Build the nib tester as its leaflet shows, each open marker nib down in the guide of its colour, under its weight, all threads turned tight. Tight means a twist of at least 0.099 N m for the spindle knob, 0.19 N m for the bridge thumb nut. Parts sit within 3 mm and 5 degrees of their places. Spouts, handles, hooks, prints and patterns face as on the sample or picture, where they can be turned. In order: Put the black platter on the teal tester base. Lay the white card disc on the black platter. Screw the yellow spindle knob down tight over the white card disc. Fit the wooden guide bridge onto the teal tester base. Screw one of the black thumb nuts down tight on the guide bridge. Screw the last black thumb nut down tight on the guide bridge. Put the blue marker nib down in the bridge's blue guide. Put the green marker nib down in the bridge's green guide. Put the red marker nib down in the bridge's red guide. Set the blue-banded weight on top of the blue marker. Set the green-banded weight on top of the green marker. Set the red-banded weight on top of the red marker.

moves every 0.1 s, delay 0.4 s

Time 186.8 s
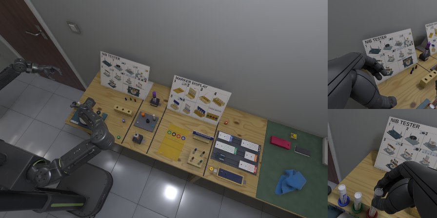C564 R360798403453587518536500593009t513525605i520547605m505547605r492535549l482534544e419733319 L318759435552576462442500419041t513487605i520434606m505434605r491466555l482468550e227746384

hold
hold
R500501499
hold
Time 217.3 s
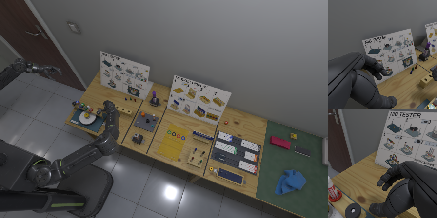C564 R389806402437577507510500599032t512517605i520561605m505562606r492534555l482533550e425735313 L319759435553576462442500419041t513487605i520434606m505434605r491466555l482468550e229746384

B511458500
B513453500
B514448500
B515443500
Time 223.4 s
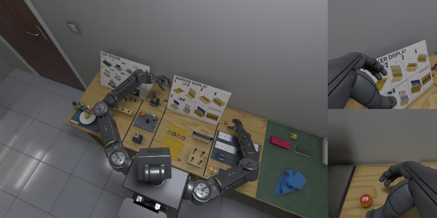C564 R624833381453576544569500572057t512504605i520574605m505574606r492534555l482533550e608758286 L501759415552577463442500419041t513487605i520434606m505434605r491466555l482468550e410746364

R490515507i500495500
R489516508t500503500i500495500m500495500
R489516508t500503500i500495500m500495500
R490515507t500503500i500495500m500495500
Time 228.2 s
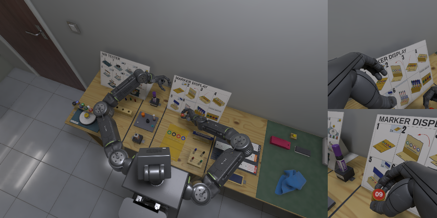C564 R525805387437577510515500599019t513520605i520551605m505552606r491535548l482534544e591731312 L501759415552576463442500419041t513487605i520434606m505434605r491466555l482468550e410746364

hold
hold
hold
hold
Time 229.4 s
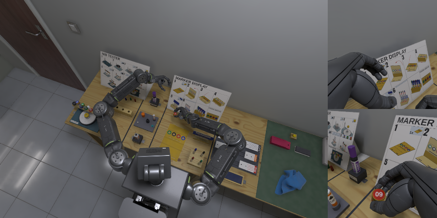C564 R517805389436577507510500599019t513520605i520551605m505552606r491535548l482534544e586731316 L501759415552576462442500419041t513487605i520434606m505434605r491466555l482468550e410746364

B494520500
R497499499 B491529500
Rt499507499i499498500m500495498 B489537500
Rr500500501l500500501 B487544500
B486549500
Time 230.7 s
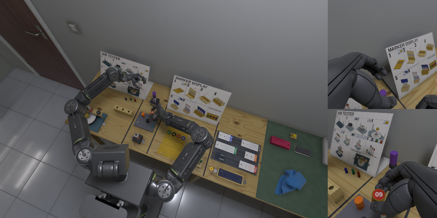C564 R469805392436577507510500599019t512520605i519551605m506552606r492535549l482534545e537731320 L452759419552576463442500419041t513487605i520434606m505434605r491466555l482468550e361746368

B481565500
B482562500
B483557500
B485551500
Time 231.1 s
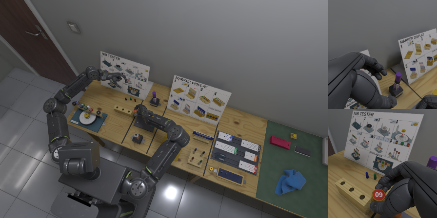C564 R438805394436577507510500599019t513520605i520551605m506551606r492535549l482534545e508731322 L422759421553576463442500419041t513487605i520434606m505434605r491466555l482468550e331746370

B487545500
B489539500
B491531500
B493523500
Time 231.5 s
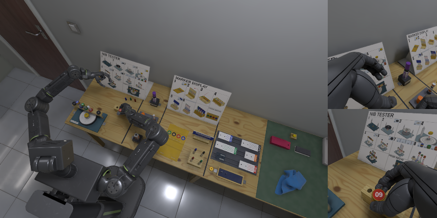C564 R413805396437577507510500599019t513520605i520551605m506551606r492535550l482534545e483731324 L397759423553576463442500419041t513487605i520434606m505434605r491466555l482468550e307746372

B495514500
B498506500
hold
hold
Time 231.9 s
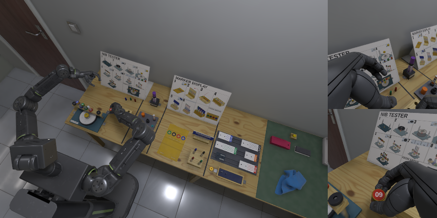C564 R399805398437577506510500599019t513520605i520551605m506551606r492535550l482534545e469732325 L383759424553576463442500419041t513487605i520434606m505434605r491466555l482468550e293746373

Rt500509498
Rt500510498m499494498r500500499
Ri500497499m499494497
Rl501500499
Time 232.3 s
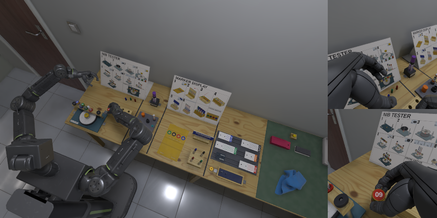C564 R399805397436577507510500599019t513520605i520551605m506551606r492535550l482534545e467732325 L383759424552577463442500419041t513487605i520434606m505434605r491466555l482468550e291746373

Rr500500499
hold
hold
hold
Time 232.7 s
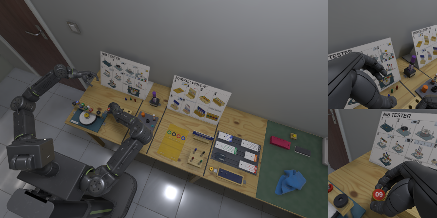C564 R398805397436577507510500599019t513520605i520551605m505551606r492535549l482534545e467731325 L382759424553576463442500419041t513487605i520434606m505434605r491466555l482468550e291746373

R495498499 L500496498
R489496500 L500492498
R476493502 L500485498
R464490503 L500480499
R451487505 L500480499
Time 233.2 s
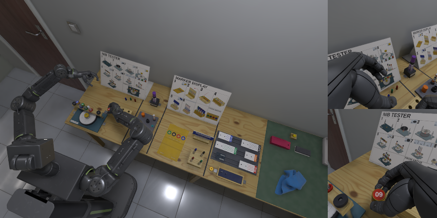C564 R398805397436577507510500599019t513520605i520551605m505551606r492535549l482534544e467731325 L382759424552576463442500419041t513487605i520434606m505434605r491466555l482468550e291746373

R443485506e465498520 L500484499
R443484506e466504519
R449486504e471510516
R463489503e478507511 L501498498
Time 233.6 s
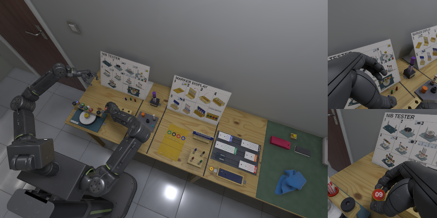C564 R390803399436577506510500599019t513520605i520551605m505551606r492535549l482534544e461730330 L382755424552577463442500419041t513487605i520434606m505434605r491466555l482468550e292744374

R475493501e483505508
R488495500e490500504
hold
hold
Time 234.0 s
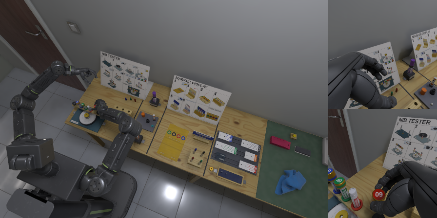C564 R371798401437577506510500599019t513520605i520551605m505551606r492535549l482534544e450731335 L382752424553576463442500419041t513487605i520434606m505434605r491466555l482468550e292743374

hold
R500500499
R498500499
R496500500500500499500
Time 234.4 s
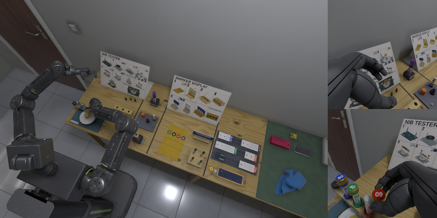C564 R367797402436577506510500599019t513520605i520551605m505551606r492535549l482534544e448731336 L382752424553576463442500419041t513487605i520434606m505434605r491466555l482468550e292743374

R495500500500500498500
R495501500500500497500e491499503
R494501500500500496500e491501503
R493501500500500496500e492503503
R493501500500500497500e492503503
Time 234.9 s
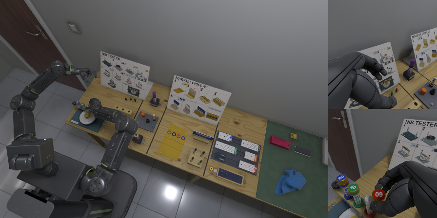C564 R366797402437577506510500599019t513520605i520551605m505551606r492535549l482534544e446731337 L382752424553576463442500419041t513487605i520434606m505434605r491466555l482468550e292743374

R494501500500500497500e492503503
R494501500500500497500e492504503
R494501500500500497500e492505503
R494501500500500497500e491503503
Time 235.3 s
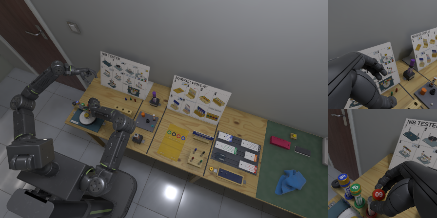C564 R363798402440580506510500599019t513520605i520551605m505551606r492535549l482534544e444731338 L382752424553576463442500419041t513487605i520434606m505434605r491466555l482468550e292743374

R495502500500500497500
R496503499
R498505499
R500506498
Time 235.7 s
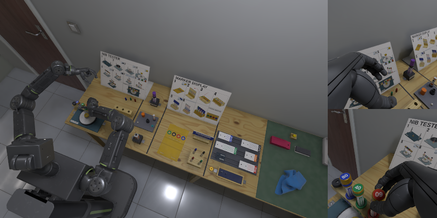C564 R361799403443582506510500599019t513520605i520551605m505551606r492535549l482534544e441733339 L382752424553576463442500419041t513487605i520434606m505434605r491466555l482468550e292743374

R501506499
R501506498
R501506499
R499504499
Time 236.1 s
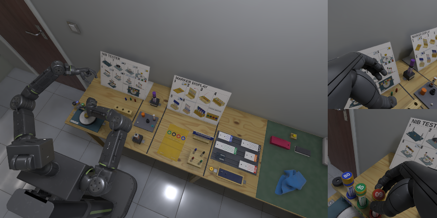C564 R360800403445583506510500599019t513520605i520551605m505551606r492535549l482534544e440734339 L382752424553576463442500419041t513487605i520434606m505434605r491466555l482468550e292743374

R498501501e497509502
R497500501e499509501
Re500510501
hold
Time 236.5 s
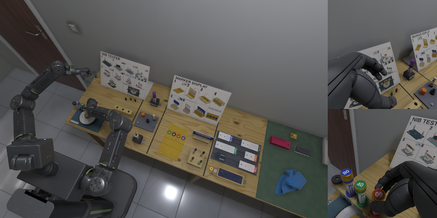C564 R360803403445583506510500599019t513520605i520551605m505551606r492535549l482534544e440736340 L382752424553576463442500419041t513487605i520434606m505434605r491466555l482468550e292743374

R502499498
hold
hold
hold
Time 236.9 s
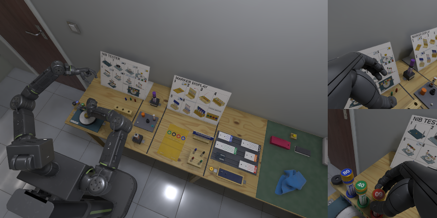C564 R359803404445583506510500599019t513520605i520551605m505551606r492535549l482534544e440738340 L382751424553576463442500419041t513487605i520434606m505434605r491466555l482468550e292743374

hold
hold
R501500498m500495498r500501499
Rt500505499i499499500m500498499
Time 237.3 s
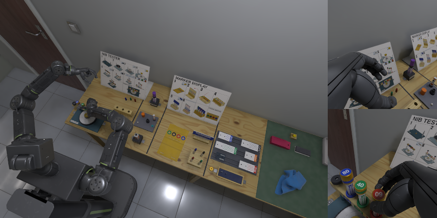C564 R359803404445583506510500599019t513520605i520551605m505552606r492536548l482534544e440738340 L382752424553576463442500419041t513487605i520434606m505434605r491466555l482468550e292743374

R501500498500499500500t500499500i500501500m499500500r500499500
Rm500501500r500499501
R500499499500498500500t500498500i500502500m500501500
Rt500498500i500502500m500502500
Rt500497500i500504500m500504500
R501499498t500495500i500508500m500509500r500500502l500499502
Rt500498499l500498502
Rt500501499m500505499l500499504
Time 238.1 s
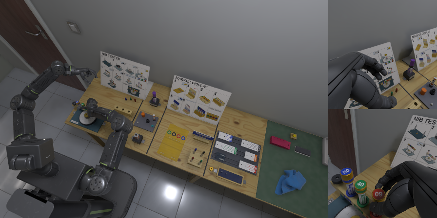C564 R359803404445583505508500600023t513518605i520553605m505553606r492535549l482534544e440738340 L382752424553576463442500419041t513487605i520434606m505434605r491466555l482468550e292743374

Rr500500502
Rt500506500i500496500m500494499r500499505l500500504
R500500498m500495500r500499504
R500500497i500496500
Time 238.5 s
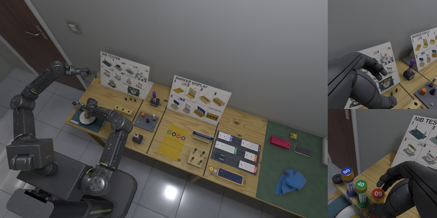C564 R360803404445583505508500600033t513515604i520560605m505562606r492535551l482533546e440738340 L382752424553576463442500419041t513487605i520434606m505434605r491466555l482468550e292743374

Rt500504500i500496500m500496500
R501499497t500504500i500496500m500495500
R501499497i500496500
Rt499500500i499500500m501500500
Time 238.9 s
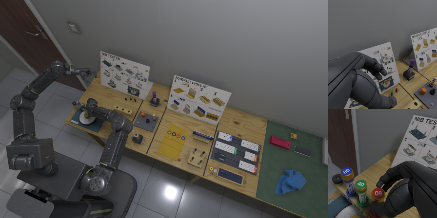C564 R359803404445583505508500600024t513520604i520557605m505557605r492534555l482533550e440738340 L382752424553576463442500419041t513487605i520434606m505434605r491466555l482468550e292743374

Rt500505499i499498499m500499499r500500499l500500499
Rt500507498r500500498l501500498
Ri500497499m499497499
Rm500497499r500500497l501500498
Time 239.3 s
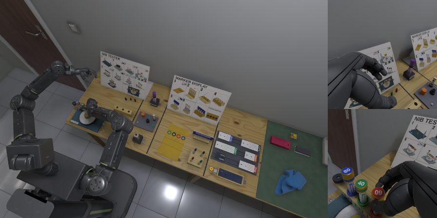C564 R359803403445583505508500600020t513521605i520554605m505554606r492534555l482533550e441738339 L382752424553576463442500419041t513487605i520434606m505434605r491466555l482468550e292743374

Rl500500498
Rr500500498l500500498
Rr500501498
hold
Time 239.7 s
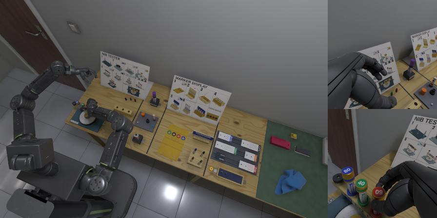C564 R359803403445583505508500600019t513523604i520555605m505554605r492534553l483533548e441738339 L382752424553576463442500419041t513487605i520434606m505434605r491466555l482468550e292743374

R501499498
R502499498r500501499l500501499
R502499497
R503499496
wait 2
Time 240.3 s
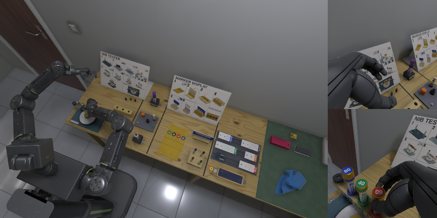C564 R359803403445583505508500600019t513523604i520555605m505554605r492534550l482533546e441738339 L382752424553576463442500419041t513487605i520434606m505434605r491466555l482468550e292743374

hold
hold
R500499499
hold
